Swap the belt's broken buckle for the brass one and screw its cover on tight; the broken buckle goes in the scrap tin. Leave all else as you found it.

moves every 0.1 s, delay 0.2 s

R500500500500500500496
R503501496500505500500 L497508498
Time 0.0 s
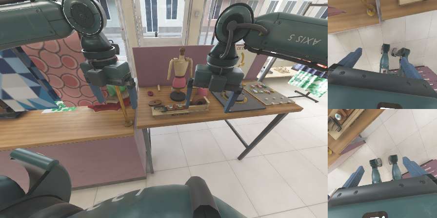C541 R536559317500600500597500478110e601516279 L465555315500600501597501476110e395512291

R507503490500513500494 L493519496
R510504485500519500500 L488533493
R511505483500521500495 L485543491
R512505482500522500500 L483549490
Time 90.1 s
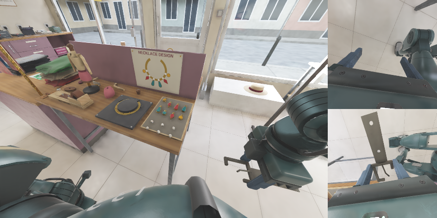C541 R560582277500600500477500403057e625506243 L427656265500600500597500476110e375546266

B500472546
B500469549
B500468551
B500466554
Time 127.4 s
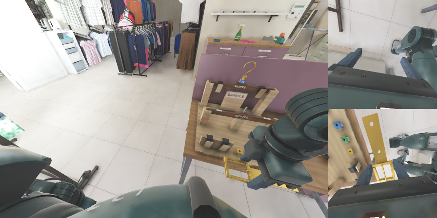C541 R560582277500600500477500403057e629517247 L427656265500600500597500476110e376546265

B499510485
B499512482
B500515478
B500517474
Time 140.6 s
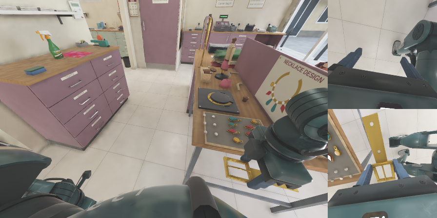C541 R560582277500600500477500403057e629517247 L426656265500600500597500476110e375546265

B502525459
B502527456
B502529453
B503531450
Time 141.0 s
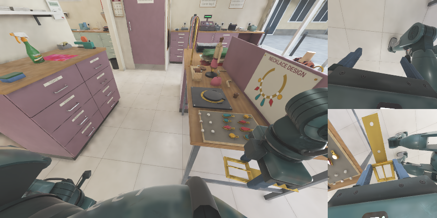C541 R560582277500600500477500403057e629517247 L426656265500600500597500476110e375546265

B503533448
B503534445
B503535443
B504537440
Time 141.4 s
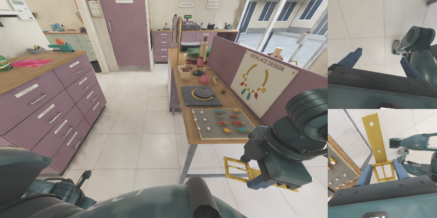C541 R560582277500600500477500403057e629517247 L426656265500600500597500476110e375546265

B504538439
B504539437
B504539437
B504540435
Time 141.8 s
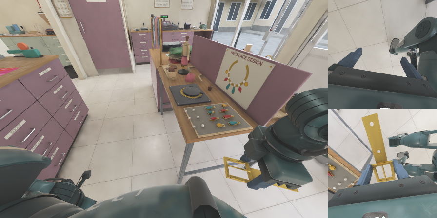C541 R560582277500600500477500403057e629517247 L427656265500600500597500476110e375546265

B504540435
B504541433
B505541433
B505541433
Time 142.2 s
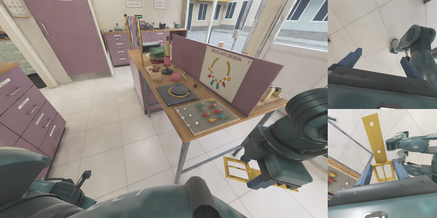C541 R560582277500600500477500403057e628517245 L427656265500600500597500476110e375546268

B504541433
B504541434
B504540435
B504540436
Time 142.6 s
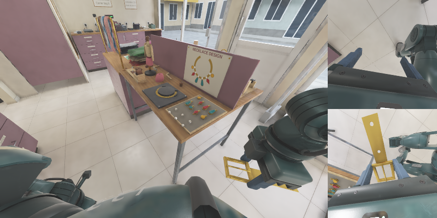C541 R560582277500600500477500403057e629517247 L427656265500600500597500476110e375546265

B504539437
B504538439
B504536441
B503535444
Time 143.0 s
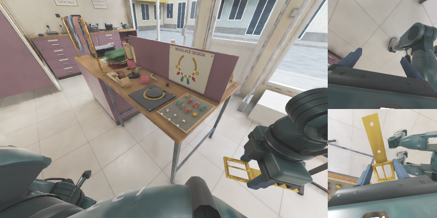C541 R560582277500600500477500403057e629517248 L427656265500600500597500476110e375546265

B503534445
B503533447
B503530450
B502529453
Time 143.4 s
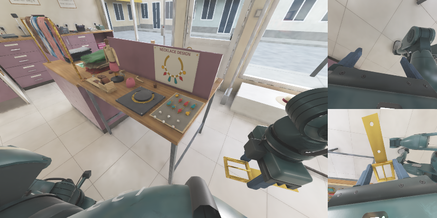C541 R560582277500600500477500403057e629517247 L427656265500600500597500476110e375546265

B502527456
B502525460
B502523463
B502521466
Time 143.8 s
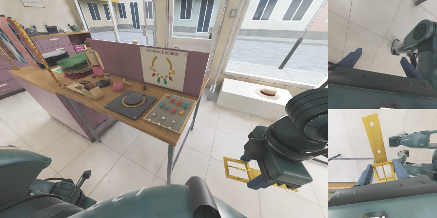C541 R560582277500600500477500403057e629517247 L427656265500600500597500476110e376546265

B501519469
B501517473
B501514477
B501512481
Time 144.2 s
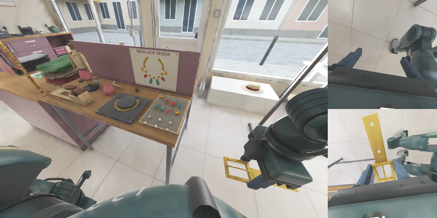C541 R560582277500600500477500403057e629517247 L427656265500600500597500476110e376546265

B500509486
B500506490
B500504493
hold
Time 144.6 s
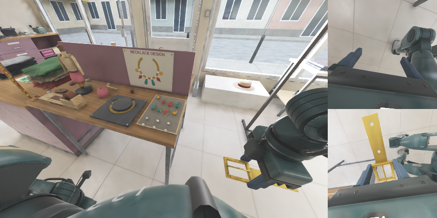C541 R560582277500600500477500403057e629517247 L427656265500600500597500476110e375546265

hold
B500502501
B500505500
B501507500
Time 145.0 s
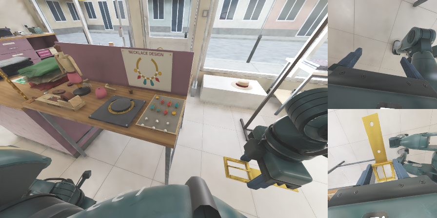C541 R560582277500600500477500403057e629517247 L427656265500600500597500476110e376546265

B501508500
B501510500
B501512500
B501513500
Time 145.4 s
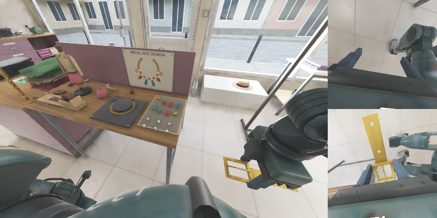C541 R560582277500600500477500403057e629517247 L426656265500600500597500476110e375546265

B501515500
B501517499
B501518499
B501520500
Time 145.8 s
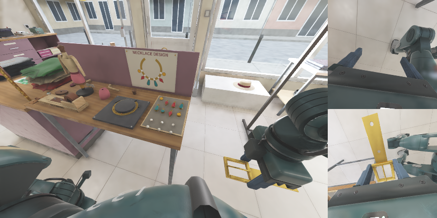C541 R560582277500600500477500403057e629517247 L426656265500600500597500476110e375546265

B501522500
B501523500
B502524500
B502526500
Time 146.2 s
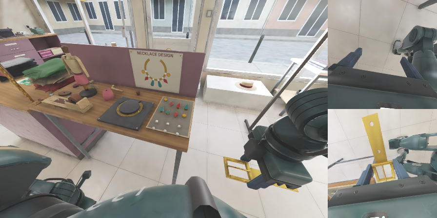C541 R560582277500600500477500403057e629517247 L426656265500600500597500476110e375546265

B502528499
B502529499
B502530500
B502531500
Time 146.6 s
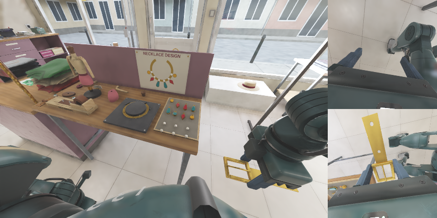C541 R560582277500600500477500403057e629517247 L427656265500600500597500476110e375546265

B502532500
B502534499
B502535500
B502535500
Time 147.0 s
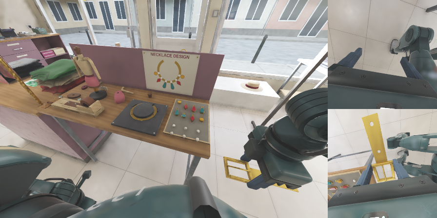C541 R560582277500600500477500403057e629517247 L426656265500600500597500476110e375546265

B503536500
B503537499
B503538499
B502539499
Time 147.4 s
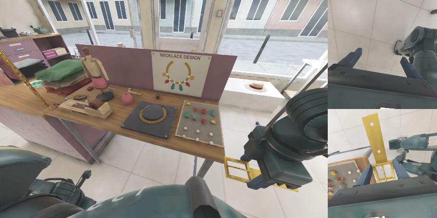C541 R560582277500600500477500403057e627517248 L427656265500600500597500476110e374546265

B502540500
B503540500
B503540500
B503541499
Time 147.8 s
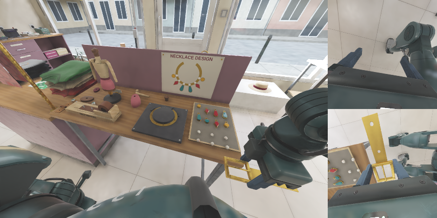C541 R560582277500600500477500403057e629517247 L426656265500600500597500476110e375546265

B503542499
B503542499
B503542500
B502542500
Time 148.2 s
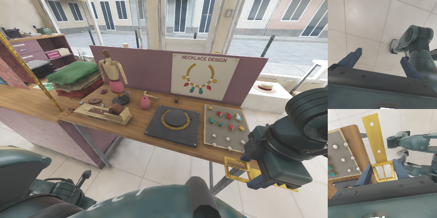C541 R560582277500600500477500403057e629517248 L426656265500600500597500476110e375546265

B502543500
B503542499
B503541499
B503541499
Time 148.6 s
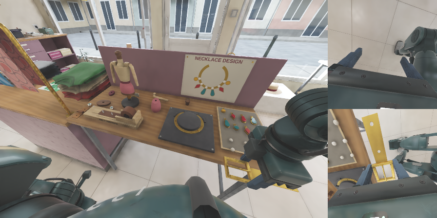C541 R560582277500600500477500403057e629517247 L427656265500600500597500476110e376546265

B503541500
B503542500
B503541500
B502541499
